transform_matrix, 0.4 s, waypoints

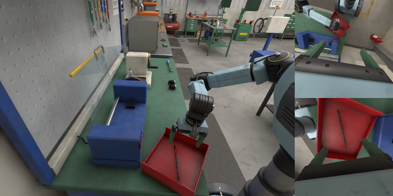R 370 -94 154, 12 1 -99, 99 2 12, 110. L 356 -18 670, 0 0 -100, 0 100 0, 110. Camera 519 354 673, 3 -83 -55, -100 -6 2
right matrix: -0.017 0.992 0.123 0.370 1.000 0.016 0.014 -0.094 0.012 0.123 -0.992 0.154; gripper: 0.110
left matrix: -1.000 0.000 0.001 0.356 0.000 1.000 -0.001 -0.018 -0.001 -0.001 -1.000 0.670; gripper: 0.110

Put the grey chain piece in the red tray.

right matrix: -0.009 0.993 0.117 0.369 1.000 0.007 0.017 -0.094 0.016 0.117 -0.993 0.161
left matrix: -1.000 0.000 0.001 0.356 0.000 1.000 -0.001 -0.018 -0.001 -0.001 -1.000 0.671
